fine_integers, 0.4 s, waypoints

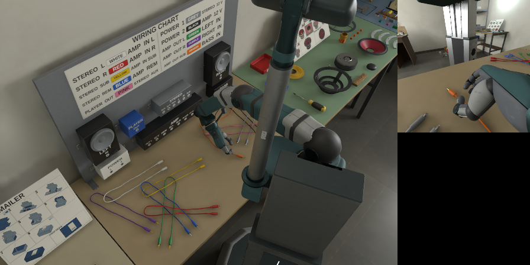R 275 337 43, 25 -62 -74, -93 -36 -1, 11, tips 18 28 107, 17 66 108, 6 43 74. Base. Camera -682 121 1326, 59 24 -77, 37 -93 0
27471,33745,4330,21451,-14864,8342,1119,1760,2827,10679,1733,6567,10814,624,4325,7364,0,0,0

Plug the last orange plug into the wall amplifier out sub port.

27269,29277,827,21247,-15226,7971,1130,1715,2766,10680,1716,6628,10807,622,4341,7325,5,0,4
